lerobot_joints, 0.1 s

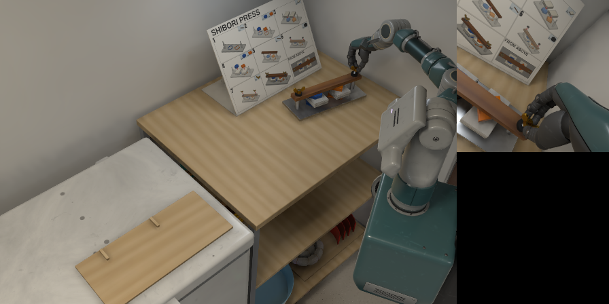R joints 89 106 -91 60 100 -52 -14, 287 -797 106, 2 0 -100, 81 -58 2, 7, tips 14 34 125, 24 57 125, 6 56 125, -10 43 56, -22 42 51. Torso joints 658. Base. Camera 116 753 1179, 27 -66 -70, -92 -38 0
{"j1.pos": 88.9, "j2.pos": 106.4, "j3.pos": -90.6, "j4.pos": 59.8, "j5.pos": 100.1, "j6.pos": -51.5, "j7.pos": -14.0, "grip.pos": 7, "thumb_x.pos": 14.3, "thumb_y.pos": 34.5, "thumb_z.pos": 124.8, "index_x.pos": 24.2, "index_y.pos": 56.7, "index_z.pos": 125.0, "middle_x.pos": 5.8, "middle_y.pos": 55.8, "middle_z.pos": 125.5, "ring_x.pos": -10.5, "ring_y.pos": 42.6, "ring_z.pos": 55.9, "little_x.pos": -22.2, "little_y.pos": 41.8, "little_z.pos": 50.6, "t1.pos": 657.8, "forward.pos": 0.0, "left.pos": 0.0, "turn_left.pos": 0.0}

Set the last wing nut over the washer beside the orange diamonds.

{"j1.pos": 88.9, "j2.pos": 106.2, "j3.pos": -91.0, "j4.pos": 59.6, "j5.pos": 100.4, "j6.pos": -51.2, "j7.pos": -14.1, "grip.pos": 0, "thumb_x.pos": 15.2, "thumb_y.pos": 47.2, "thumb_z.pos": 121.1, "index_x.pos": 22.4, "index_y.pos": 50.2, "index_z.pos": 122.7, "middle_x.pos": 5.5, "middle_y.pos": 50.1, "middle_z.pos": 122.9, "ring_x.pos": -10.7, "ring_y.pos": 42.8, "ring_z.pos": 55.8, "little_x.pos": -21.8, "little_y.pos": 41.8, "little_z.pos": 50.4, "t1.pos": 657.9, "forward.pos": -0.1, "left.pos": 0.0, "turn_left.pos": 0.0}
